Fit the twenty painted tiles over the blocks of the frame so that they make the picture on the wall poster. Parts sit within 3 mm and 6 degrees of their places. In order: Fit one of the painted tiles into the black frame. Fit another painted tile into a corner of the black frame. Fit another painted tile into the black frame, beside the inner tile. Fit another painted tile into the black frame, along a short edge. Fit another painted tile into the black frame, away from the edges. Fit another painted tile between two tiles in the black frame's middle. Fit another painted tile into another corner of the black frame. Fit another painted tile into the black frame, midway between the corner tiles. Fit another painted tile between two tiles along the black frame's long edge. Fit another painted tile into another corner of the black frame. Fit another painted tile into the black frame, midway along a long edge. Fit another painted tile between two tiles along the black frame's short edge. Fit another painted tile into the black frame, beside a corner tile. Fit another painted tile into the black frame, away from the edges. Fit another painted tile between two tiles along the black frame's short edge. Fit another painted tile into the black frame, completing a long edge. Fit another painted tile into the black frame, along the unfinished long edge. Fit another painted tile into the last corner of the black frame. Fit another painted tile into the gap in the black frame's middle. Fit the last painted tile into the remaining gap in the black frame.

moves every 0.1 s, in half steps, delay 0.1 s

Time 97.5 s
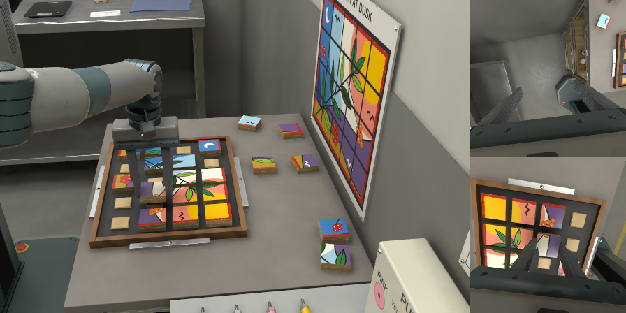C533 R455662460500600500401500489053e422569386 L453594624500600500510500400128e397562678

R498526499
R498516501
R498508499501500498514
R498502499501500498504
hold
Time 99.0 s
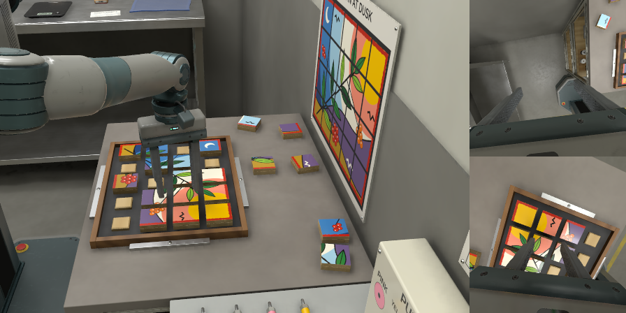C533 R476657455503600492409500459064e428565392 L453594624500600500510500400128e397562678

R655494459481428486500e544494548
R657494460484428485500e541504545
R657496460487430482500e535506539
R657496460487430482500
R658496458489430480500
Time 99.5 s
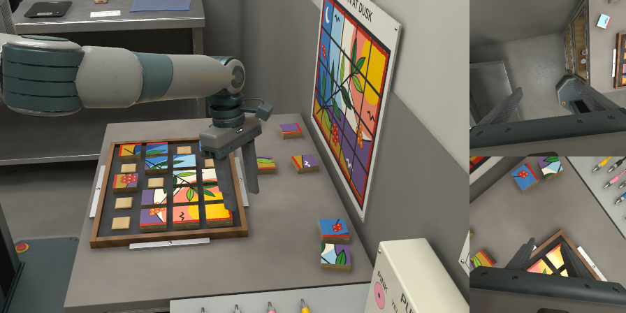C533 R510656446518597487443500418064e436565401 L453594624500600500510500400128e397562678

R659496460490428478500
R657504460492430477500
R650510462494432477500
R626520467497444480500
R595524475499456483500
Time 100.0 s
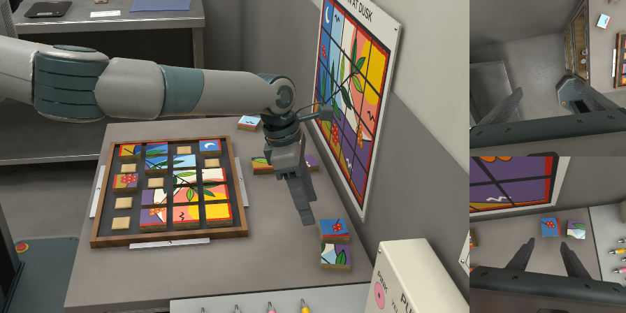C533 R544658438536593497490500400064e443573409 L453594624500600500510500400128e397562678

R554518484
R523508492
R505500497499498496500
hold
hold
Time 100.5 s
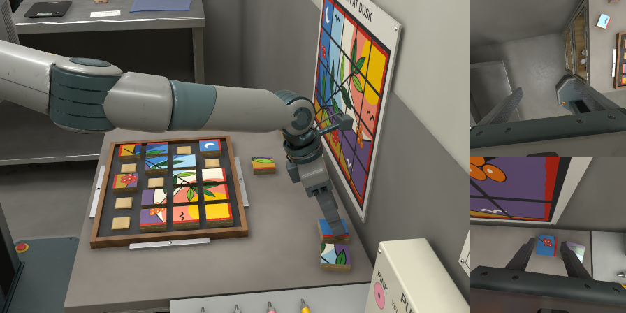C533 R551660436540592501501500400064e444577411 L452594624500600500510500400128e397562678

R498522501
R498542501
R498542501
R498524499501498498482
hold
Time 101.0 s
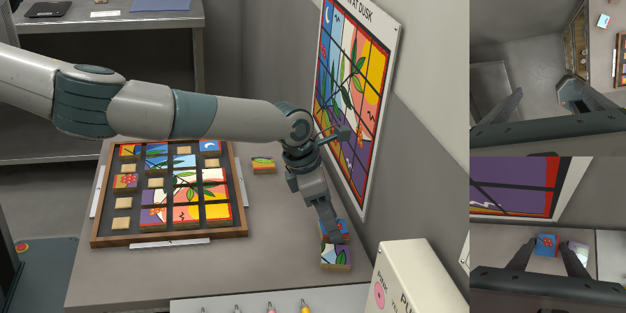C533 R551667436540591501501500400053e445581412 L453594624500600500510500400128e397562678

hold
R498500501500500500500
R498494501
R498472501500500500504
R495446503500504500500e502468501
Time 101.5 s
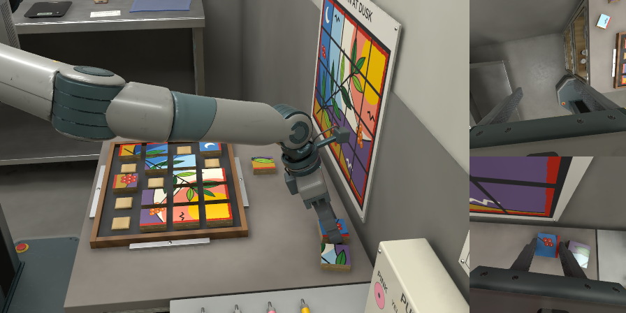C533 R551666436541591501502500400053e444581411 L453594624500600500510500400128e397562678

R479438517500520500500
R457448533500540500500
R439468551500560500500
R431478559500572500500e514472525
R425486566499578502500
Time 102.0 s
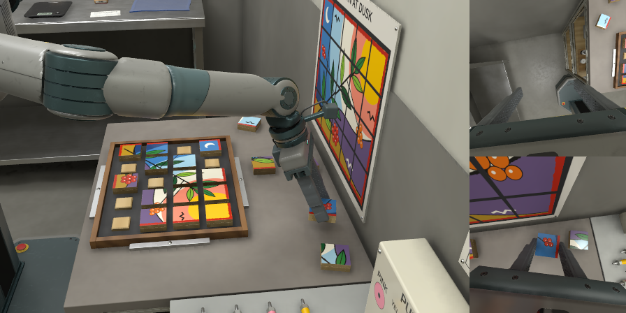C533 R544656442540591491477500403053e443572410 L452594624500600500510500401128e397561678

R419492572499584502500
R411494578499592502500
R400498586500600500500
R392498594500610500500
R384498600499616502500e544502608
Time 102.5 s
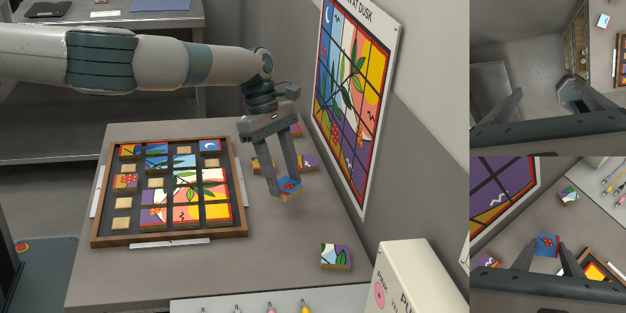C533 R523655461523591466416501446053e451568425 L453594624500600500510500400128e397562678

R378498606501622502500
R375498610501626502500
R372500611499628502500
R372500611499628502500
R372500611501628502500
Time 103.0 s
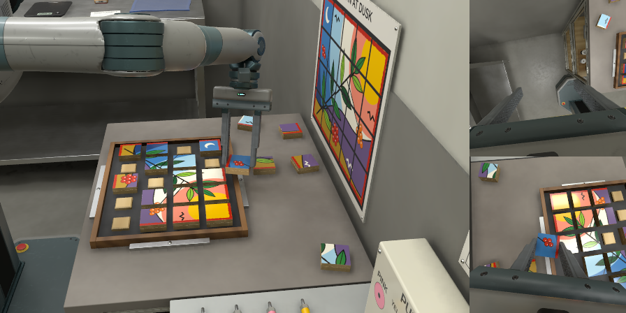C533 R497655485487591462407502536053e457570444 L453594624500600500510500400128e397562678

R374500612501626502500e506524523
R377500610503624503500e501516502
R383502604503618503500e498518485
R400512588503600503500e495532474
R425520566503576503500e496536476
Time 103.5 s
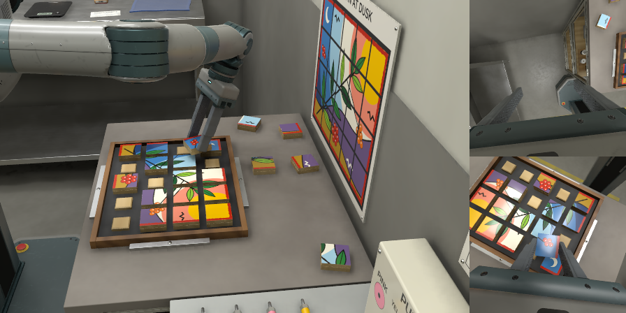C533 R471656507462592487470501595053e458574443 L453594624500600500510500400128e397561678

R455518539503546503500e498530487
R480508519501522502500e499516496
Re499508502
hold
hold
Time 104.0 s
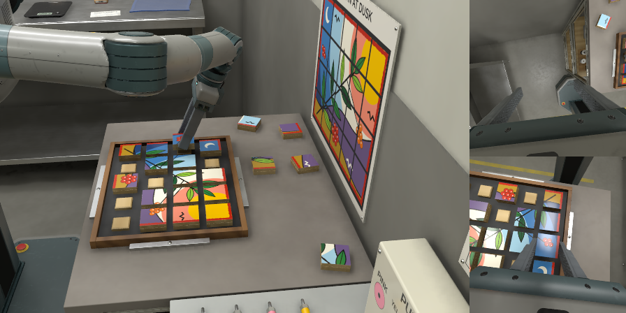C533 R466659513459591495490501599053e457577441 L453594624500600500510500400128e397562678

R499514498
R499526498
R499532498
R499526498
R499516498
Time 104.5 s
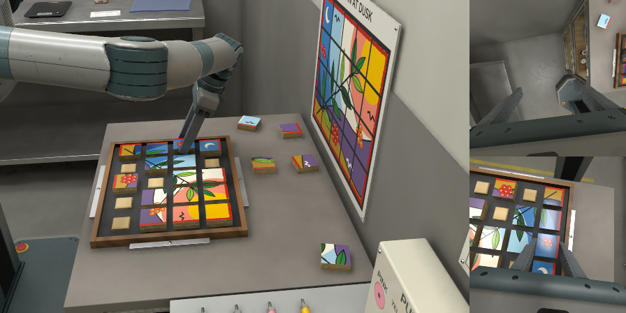C533 R466663512459591495490501599053e457580442 L453594624500600500510500400128e397562678

R498508499501500498514
R498502499501500498504
hold
hold
R499494498
R499472498
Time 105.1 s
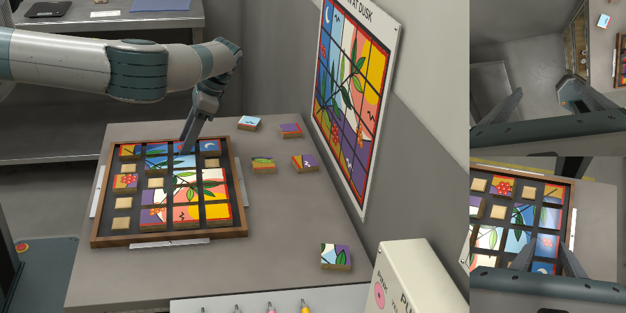C533 R466665513460591495490501599057e457581442 L453594624500600500510500400128e397562678

R502448501500498500507
R518444516502486494500
R542458535503468488500
R575480565506442481500
R603494590510422474500
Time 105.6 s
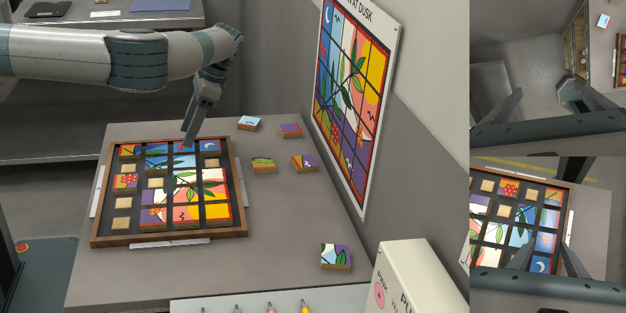C533 R471656516464593492478500598064e459575449 L452594624500600500510500400128e397562678

R618500605515412471500
R625502609520408468500
R625508609525406472500
R622516604528408475500
R602526586524424480500
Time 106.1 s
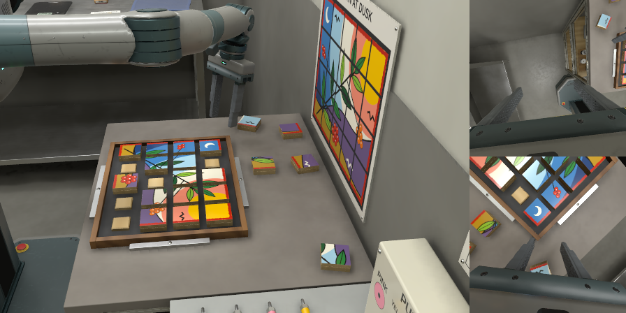C533 R497657539490599490422499563064e460577475 L453594624500600500510500400128e397561678

R577530566519442485500
R545522538513466491500
hold
hold
R499500498
